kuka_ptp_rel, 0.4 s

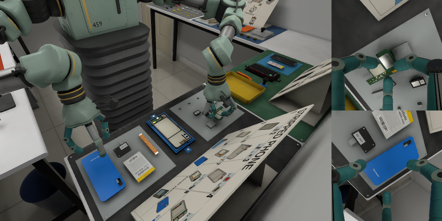R joints 62 54 -70 132 -161 115 -89, 440 -246 91, 32 -3 -95, 51 -84 20, 79, tips 0 -48 146, 41 24 146, -41 24 146. L joints 81 34 -99 97 -139 92 -51, 548 187 35, 19 9 -98, 0 -100 -9, 32, tips 0 22 131, 23 -11 133, -22 -10 132. Torso joints 416. Base. Camera 793 -271 517, -56 45 -70, 62 78 1

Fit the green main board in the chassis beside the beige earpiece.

R: PTP_REL {A1 0.03, A2 -0.04, A3 -0.03, A4 0.02, A5 -0.04, A6 0.06, A7 0.02}
R: GRIP(80.0)
L: PTP_REL {A1 -1.83, A2 -5.99, A3 2.39, A4 2.19, A5 -3.19, A6 -1.02, A7 8.41}
L: GRIP(17.0)
